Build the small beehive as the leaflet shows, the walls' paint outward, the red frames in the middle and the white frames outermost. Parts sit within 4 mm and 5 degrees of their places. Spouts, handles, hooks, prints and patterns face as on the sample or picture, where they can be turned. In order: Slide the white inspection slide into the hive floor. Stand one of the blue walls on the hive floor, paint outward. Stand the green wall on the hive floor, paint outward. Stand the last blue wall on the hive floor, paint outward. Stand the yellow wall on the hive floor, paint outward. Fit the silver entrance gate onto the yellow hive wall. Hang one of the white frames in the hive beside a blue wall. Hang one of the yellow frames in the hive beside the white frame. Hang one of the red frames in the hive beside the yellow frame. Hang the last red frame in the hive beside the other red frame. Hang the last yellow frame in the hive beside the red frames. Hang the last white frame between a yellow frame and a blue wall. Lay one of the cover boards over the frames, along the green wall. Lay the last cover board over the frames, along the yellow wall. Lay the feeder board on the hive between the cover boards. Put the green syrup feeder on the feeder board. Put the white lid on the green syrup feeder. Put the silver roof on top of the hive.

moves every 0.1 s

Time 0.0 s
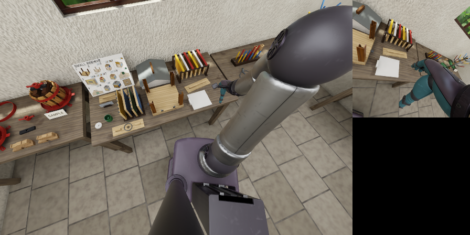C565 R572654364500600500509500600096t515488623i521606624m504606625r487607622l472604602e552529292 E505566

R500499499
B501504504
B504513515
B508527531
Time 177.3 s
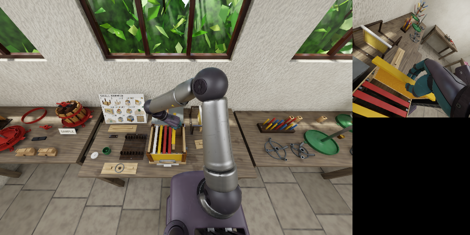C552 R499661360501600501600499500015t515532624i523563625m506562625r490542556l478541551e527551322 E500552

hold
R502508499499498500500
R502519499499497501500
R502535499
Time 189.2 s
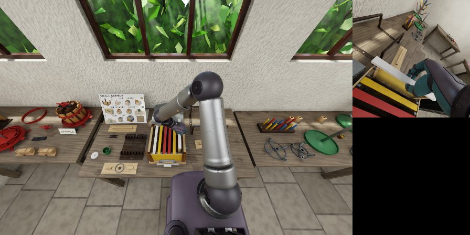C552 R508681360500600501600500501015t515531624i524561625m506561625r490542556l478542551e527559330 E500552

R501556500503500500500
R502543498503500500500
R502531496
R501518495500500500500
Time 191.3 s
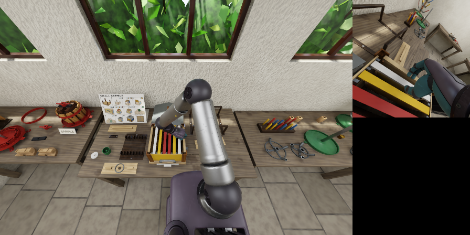C552 R509694360501600500600499503026t515526624i524567625m506566625r490542557l478542552e523568335 E500552

R522473503500485500500r500498507l501498505
R530487505500481500500l500499503
R535503506500477500500r500499504
R538513506500475500500l500500502
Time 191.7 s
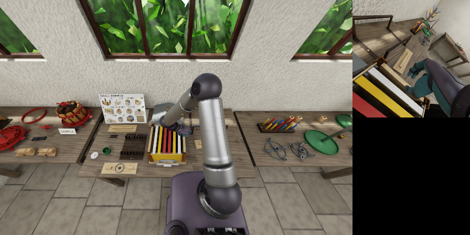C552 R517688362501600500598499520027t515525624i524568625m506567625r490540563l478540556e529560332 E500552

R539520506500474500500r500500502
R539522506500474500500r500500502
R539523505500474500500l500500502
R539523505501474500500
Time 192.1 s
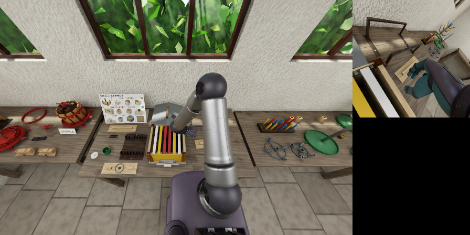C552 R528694364501600500588499547027t515525624i524568625m506567625r490540566l478540558e533561332 E500552

R540523505501474500500l501500501
R539524505500473500500
R539524505500473500500
R539524505500473500500l500499501
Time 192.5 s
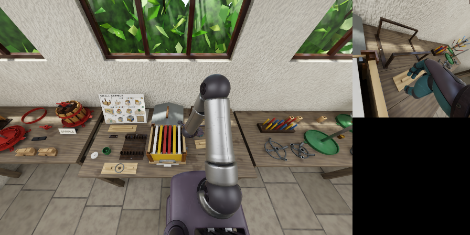C552 R540702366501600500572499570027t515525624i524568625m506567625r490540566l479540559e538564335 E500552

R539524505500474501500
R539524505500474501500
R539525505500473500500
R538527506500473500500
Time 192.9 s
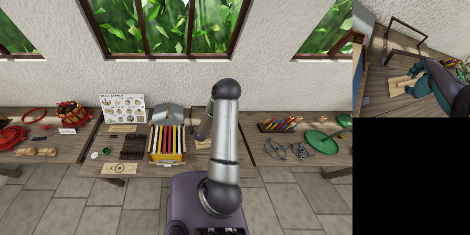C552 R552710368500600500550500587027t515525624i524568625m506567625r490540566l478539560e551571339 E500552

R538529506501473500500
R539530506501473501500
R539532506501473501500
R539533506500473500500
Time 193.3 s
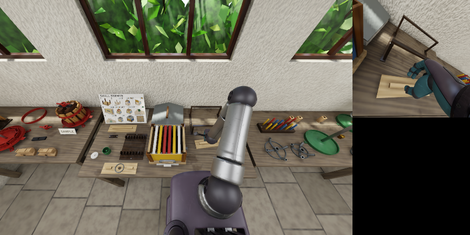C552 R564719371500600500523500597027t515525624i524568625m506567625r490540566l478539560e570580339 E500552

R538534506500474500500
R537534505500475500500
R532530504501478500500
R526523503501482500500
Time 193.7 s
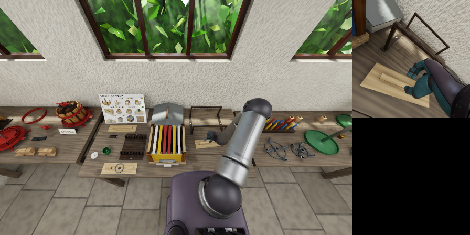C552 R575730373500600500496500600027t515525624i524568625m506567625r490540566l478539560e589591333 E500552

R517514501
R509507500500494500500
hold
hold
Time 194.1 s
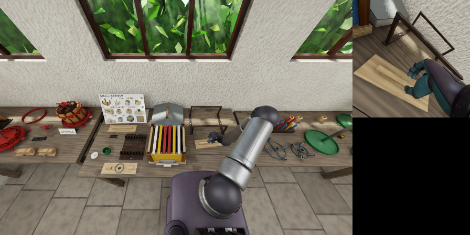C552 R580734373500600500486500599027t515525624i524568625m506567625r490540566l478539560e596596329 E500552

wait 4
R498499500
hold
hold
R498499499
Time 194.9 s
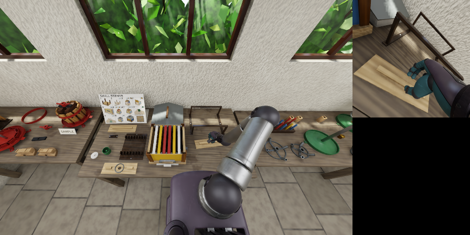C552 R579734373500600500486500599027t515525624i524568625m506567625r490540566l478539560e596596329 E500552

hold
hold
hold
hold
R500508498
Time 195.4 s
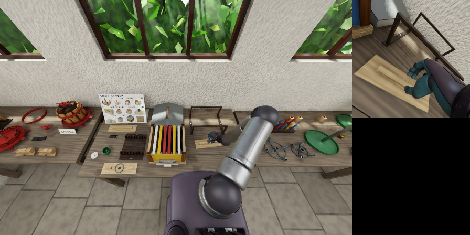C552 R579734373500600500486500599027t515525624i524568625m506567625r490540566l478539560e595596329 E500552

R499516496
R499522496
R499522498
R499516498
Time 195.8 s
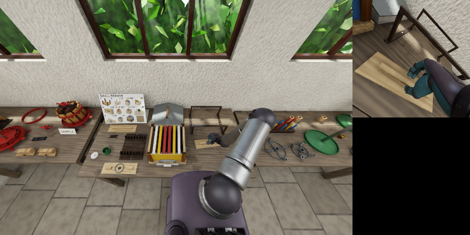C552 R579739373500600500486500599027t515525624i524568625m506567625r490540566l478539560e596601330 E500552

R500509499501501499500
hold
hold
R500500499500500500500
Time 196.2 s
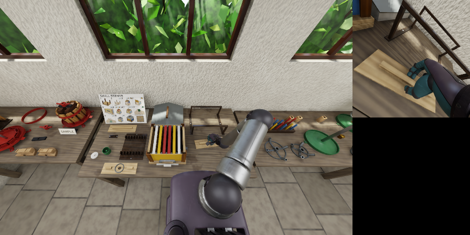C552 R579741373500600500487500599027t515525624i524568625m506567625r490540566l478539560e595604331 E500552

hold
hold
hold
Rt500505500i500495500m500496500
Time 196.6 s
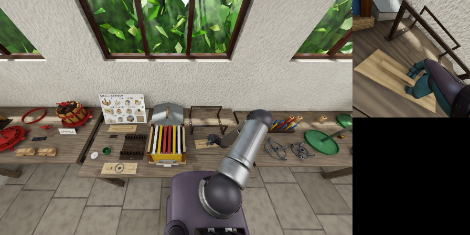C552 R579742373500600500486500599027t515525624i524568625m506567625r490540566l478539560e595604331 E500552

hold
Rt500505500i500495500m500496500
Rt500505500i500495500m500496500
Rt500505500i500495500m500496500
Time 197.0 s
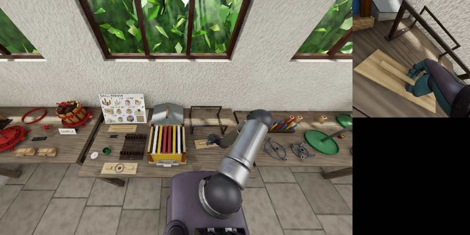C552 R579742373500600500486500599016t515531625i524562626m506562625r490540566l478539560e595604331 E500552

Rt500502500i500499500m500496500
Rt500504498i499498499m500499499
R499499499t501511496i499495498m500497498r500501498l501501498
R499496499t501517494i498492497m500494497r500500497
R499492500t502518494i499491497m500493497l501501497
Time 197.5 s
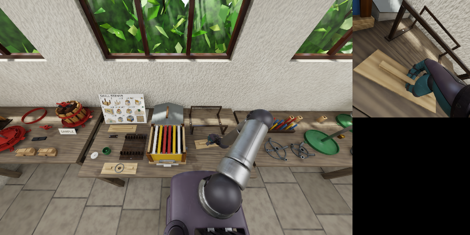C552 R579741372500600500486500599014t515533624i524561625m507561625r490540564l479540558e595604331 E500552

R498482500t501516495r500500497l501500497
R496470499t502516495r500500497
R494453499r500500497l500500498
R492439499r500500497l500500498
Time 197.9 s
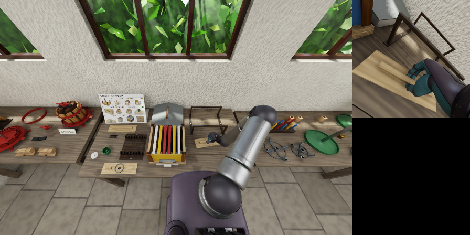C552 R578732372500600500486500599013t515533624i524561625m507562625r490540561l479540555e594596330 E500552

R490430499
R487426498r500501497l500501498
R481426498500501500500
R473429498
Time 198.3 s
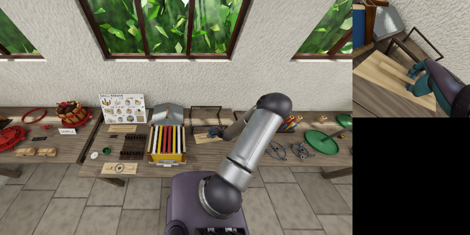C552 R574709372500600501487500599013t515533624i524561625m507562625r490541558l478541553e589575325 E500552

R462436498500502500500m499492497r500501498l500501498
R451443497
R441453497500502500500
R434463496500503500500t503516495r500502499
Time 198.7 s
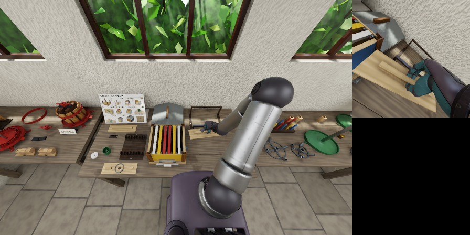C552 R559692372500600501489500599013t515533624i524561625m506561625r490541556l478541551e574557321 E500552

R430472496
R427478496500503501500
R426483496500503500500
R424487496500503500500
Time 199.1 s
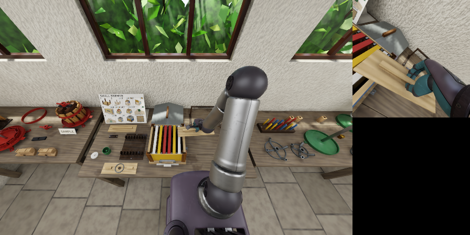C552 R537685371500600500492500600013t516533624i524561625m506561625r490543556l478541551e552549321 E500552

R423491496500503500500
R423495496500503500500e426498492
R423498496500503500500e427502489
R424501495500503500500e427506485
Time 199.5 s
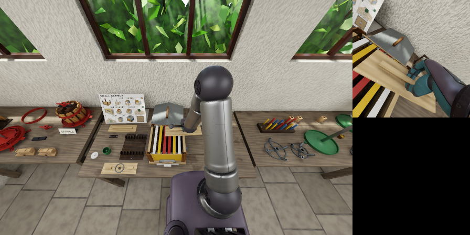C552 R513684370500600500495500600013t516533624i524561625m506561625r490543556l478541551e528548319 E500552

R424502495500503500500e426509480
R427503495500503501500e427511475
R436502496e436512474
R450502497501502501500e449511476
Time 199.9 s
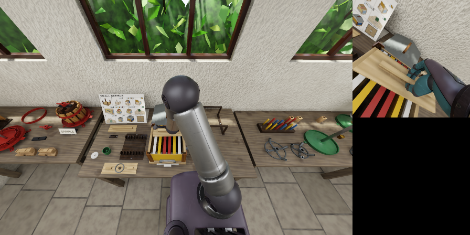C552 R491686369500600500498500600013t516533624i524561625m506561625r490543556l478541551e506551313 E500552

R469500498e467508483
R485500498e483505490
Re493502496
hold
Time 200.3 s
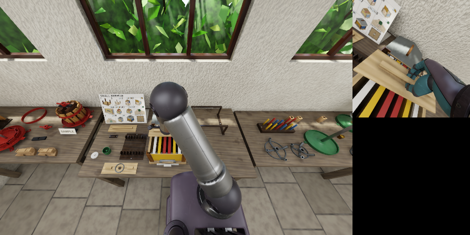C552 R485686369500600501499499600013t516533624i524561625m506561625r490543556l478541551e498553309 E500552

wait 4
R502499499
hold
hold
hold
R503502509500501498500
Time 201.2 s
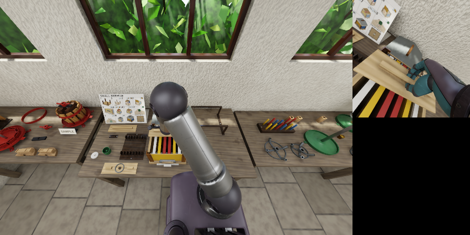C552 R485686369500600501499499600013t516533624i524561625m506561625r490543556l478541551e498553309 E500552

R504506519500501496500
R504512526500501495500
R503516524500500495500
R500516517
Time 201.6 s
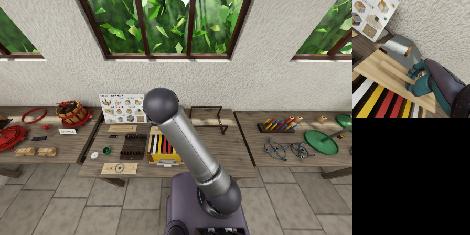C552 R487690376505600500500500600013t516533624i524561625m506561625r490543556l478541551e493558310 E500552

R497513509501500499500
R497509504501500502500
R499506502501500503500t501516495i498491497r499500500
R502506502500500504500
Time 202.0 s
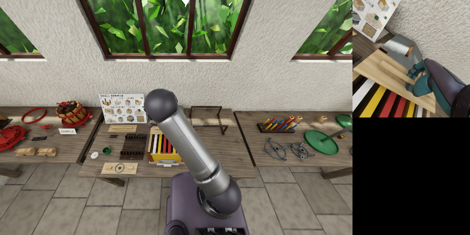C552 R486693378504600501500499600013t516533624i524561625m506561625r490543556l478541551e492562313 E500552

R503506504500500504500
R503505506
R503504508
R502502507
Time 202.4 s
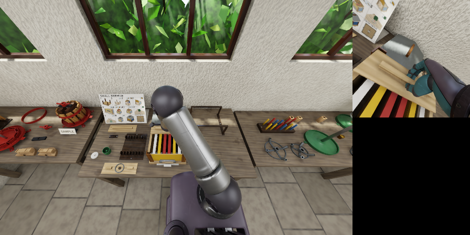C552 R486695380501600501500499600013t515533624i524561625m506561625r490543556l478541551e496563318 E500552

R502500504
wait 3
Rt501508498i499496499m500496499
Rt500501500i500499500m500499500
R501499499t500498500i500502500m500502500
R501498499t500496500i500504500m500504500
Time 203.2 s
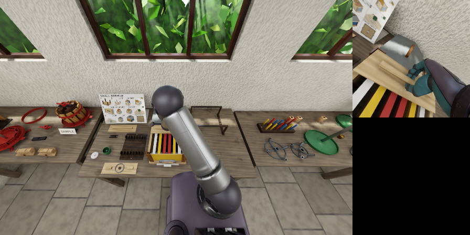C552 R486695381501600501500499600016t515531625i524561626m506562625r490543556l478541551e496563319 E500552

R501488499i500504500m500504500
R501477499m500503500
R501469499t500498500i500502500m500502500r500499502l500499501
R501469498r500498506l501498505
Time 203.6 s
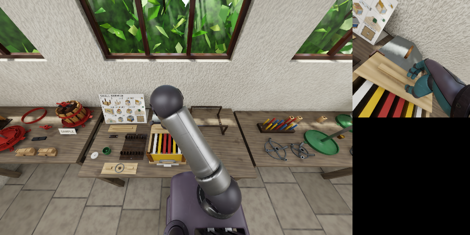C552 R486689381501600501500499600023t515528624i524566625m507566625r490542557l478541552e495558313 E500552

R500477499r500499505l500499504
R501486499i500501500r500499503l501499503
Rr500498504l500500502
hold
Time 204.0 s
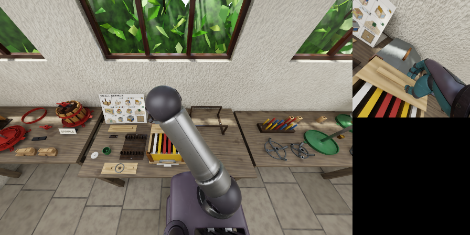C552 R486685381501600501500499600025t515527624i524567625m507566625r490541561l478540556e494557310 E500552

hold
Rr500500502l501500502
B500501500
Rr500501501 B500504500
Rr500501501l500500501 B499510500
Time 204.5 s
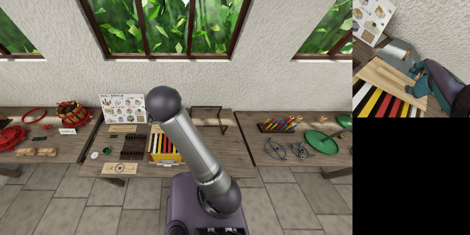C552 R486685381501600501500499600025t515527624i524567625m507566625r490539565l479540558e494557310 E500552

R500500499l500500501 B499518500
B498526500
B498533500
B497539500
